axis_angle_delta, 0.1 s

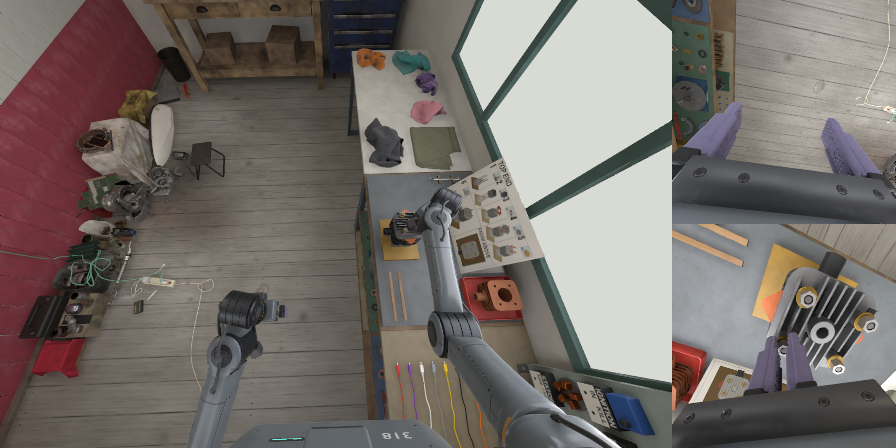R 534 -331 225, 0 0 -100, 84 54 0, 12. L 250 201 288, 0 0 -100, 0 100 0, 94. Base. Head -2 66. Camera 219 -1 1008, 40 -1 -92, -3 -100 0

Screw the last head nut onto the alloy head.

right position: 0.1 -0.1 0.0; rotation: -0.01 0.00 -1.00 26.6; gripper: 0.0
left position: 0.0 0.0 0.0
base: 0.0 0.0 0.0
